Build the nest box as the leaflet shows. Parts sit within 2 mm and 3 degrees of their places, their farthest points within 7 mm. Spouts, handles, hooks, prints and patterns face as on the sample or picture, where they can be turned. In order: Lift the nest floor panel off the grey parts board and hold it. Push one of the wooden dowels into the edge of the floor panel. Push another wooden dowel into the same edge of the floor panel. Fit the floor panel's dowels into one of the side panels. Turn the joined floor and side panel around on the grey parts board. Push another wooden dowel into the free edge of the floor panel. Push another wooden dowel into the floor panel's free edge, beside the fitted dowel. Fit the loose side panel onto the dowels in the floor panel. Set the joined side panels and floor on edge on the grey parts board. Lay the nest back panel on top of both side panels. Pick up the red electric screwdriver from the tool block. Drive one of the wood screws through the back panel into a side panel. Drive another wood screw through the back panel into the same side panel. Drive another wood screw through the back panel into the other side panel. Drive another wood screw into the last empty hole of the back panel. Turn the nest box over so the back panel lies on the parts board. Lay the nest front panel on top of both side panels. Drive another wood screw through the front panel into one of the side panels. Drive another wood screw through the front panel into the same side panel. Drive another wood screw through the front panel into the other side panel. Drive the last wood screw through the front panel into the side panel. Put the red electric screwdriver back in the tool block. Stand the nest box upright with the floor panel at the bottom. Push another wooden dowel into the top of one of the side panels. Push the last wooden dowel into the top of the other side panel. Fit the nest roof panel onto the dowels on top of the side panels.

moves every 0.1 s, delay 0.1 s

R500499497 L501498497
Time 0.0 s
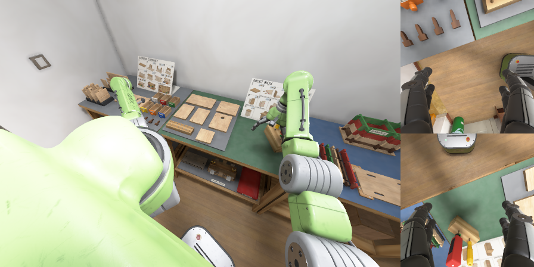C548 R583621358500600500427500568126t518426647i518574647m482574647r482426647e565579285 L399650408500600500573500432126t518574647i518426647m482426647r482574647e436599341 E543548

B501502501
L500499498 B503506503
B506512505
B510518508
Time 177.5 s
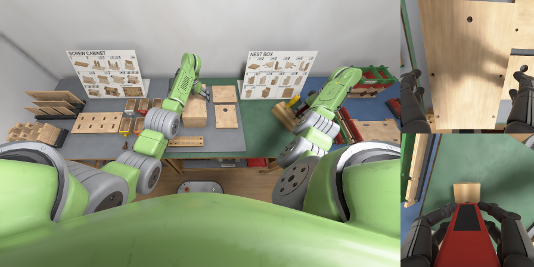C565 R647664360500600500411500455035t519475646i518526646m482526646r482475646e596603301 L490665383502600504600498503126t519589637i518411637m482410637r482589637e467602305 E500565

Rt499541477i500447465m500447465r500551466
hold
hold
hold
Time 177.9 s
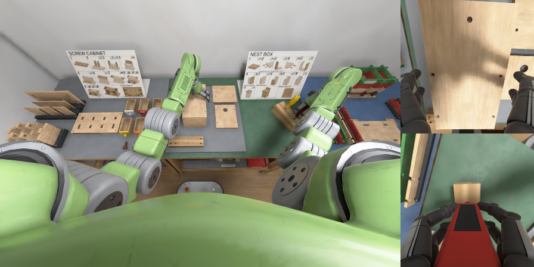C565 R647665360500600500411500455035t518476646i518526646m482526646r482475646e596603301 L490665383502600504600498503126t519589637i518411637m482411637r482589637e467602305 E500565

L499498498
L499496498
L499492499
L498487499
L498482498
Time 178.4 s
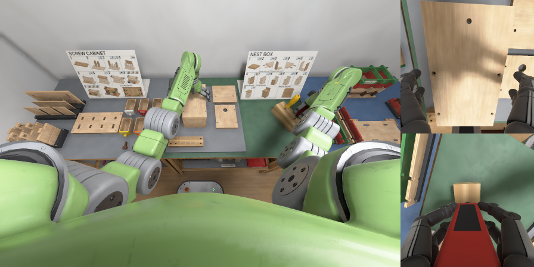C565 R647665360500600499411500455035t518476646i518526646m482526646r482475646e596603301 L491662383502600504600498503126t519589637i518411637m482411637r482589637e467601305 E500565

L499479498
L499481498
L499486499
L499492499
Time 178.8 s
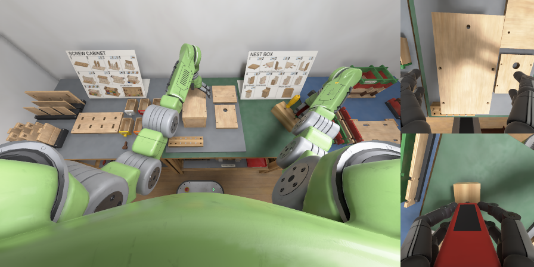C565 R647665360500600499411500455035t518476646i518526646m482526646r482475646e596603301 L490654383502600504600498503126t519589637i518411637m482411637r482589637e467598305 E500565

hold
L498498498
hold
hold
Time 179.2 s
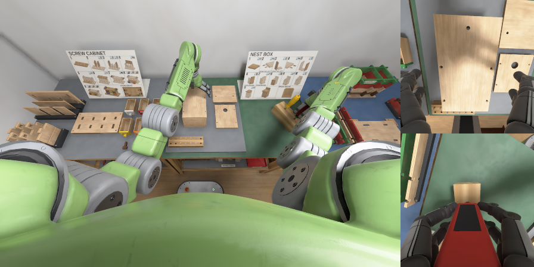C565 R647665360500600499411500455035t518476646i518526646m482526646r482475646e596603301 L490653383502600504600498503126t519589637i518411637m482411637r482589637e467597306 E500565

hold
hold
R498497498
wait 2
R499495498 L494498498500499500500
R499494498 L488497496
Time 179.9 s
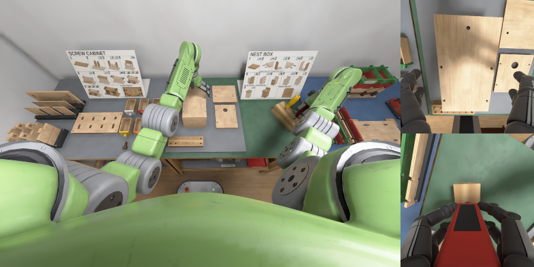C565 R647665360500600500411500455035t518476646i518526646m482526646r482475646e595603301 L490653383502600504600498503126t519589637i518411637m482411637r482589637e467597305 E500565

R498490498 L478495495500498500500
R498485498 L469493493499496500500
R498479499 L460491492498495501500
R498474499 L454490490498495501500
